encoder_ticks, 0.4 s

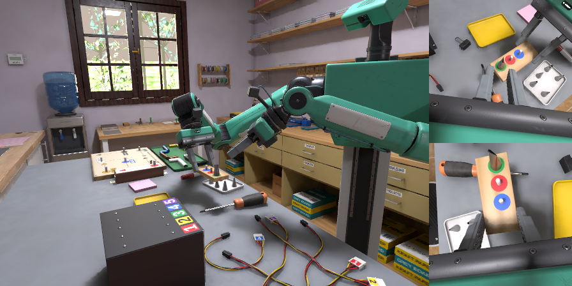R joints 15 58 7 106 -94 98 -41, 523 -456 100, 24 44 -86, 87 -50 -1, 49. L joints 71 -10 -68 79 -120 60 7, 561 -339 168, 20 -74 -64, -96 -26 1, 21. Torso joints 639. Camera 1181 -60 347, -86 -47 -22, -47 88 -2
2221,2708,2127,3253,979,3161,1578,49,2854,1934,1274,2946,681,2727,2125,21,639

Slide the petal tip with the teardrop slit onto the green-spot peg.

2220,2709,2128,3252,979,3161,1577,39,2867,2015,1303,3043,716,2772,2136,45,638
